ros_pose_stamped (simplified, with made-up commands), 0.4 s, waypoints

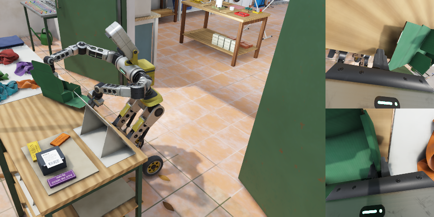R 573 -276 34, 6 16 -99, 39 -91 -12, 9. L 407 113 32, 18 -42 -89, 35 -81 46, 0. Base. Camera 919 1727 1114, -47 -69 -55, -84 54 6
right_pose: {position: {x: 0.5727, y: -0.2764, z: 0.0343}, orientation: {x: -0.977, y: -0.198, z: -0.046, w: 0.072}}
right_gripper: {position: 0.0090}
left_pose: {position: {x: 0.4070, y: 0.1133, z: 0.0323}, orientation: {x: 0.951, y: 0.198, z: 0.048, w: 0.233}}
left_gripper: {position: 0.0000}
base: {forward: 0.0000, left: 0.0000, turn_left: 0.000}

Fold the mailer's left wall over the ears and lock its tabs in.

right_pose: {position: {x: 0.5725, y: -0.2759, z: 0.0344}, orientation: {x: -0.977, y: -0.198, z: -0.046, w: 0.066}}
right_gripper: {position: 0.0000}
left_pose: {position: {x: 0.4175, y: 0.0882, z: 0.0350}, orientation: {x: 0.950, y: 0.197, z: 0.047, w: 0.238}}
